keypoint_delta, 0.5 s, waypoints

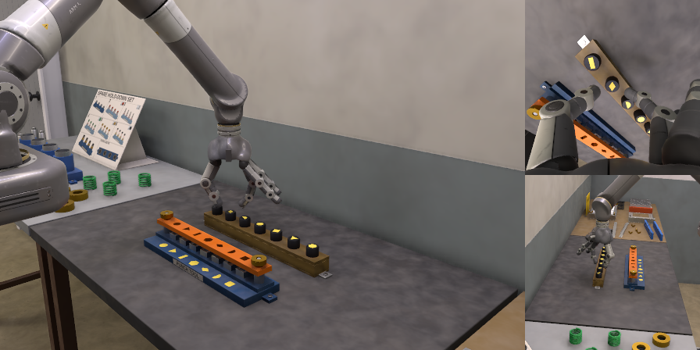R -86 439 1245, 0 100 0, 100 0 2, 42, tips 0 -33 176, 30 125 157, 0 32 179, -30 122 159. Camera 1382, 0 29 96, 100 0 0

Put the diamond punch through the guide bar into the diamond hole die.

R499513500506500500497500500t500500500i500501500m500500500r500503497
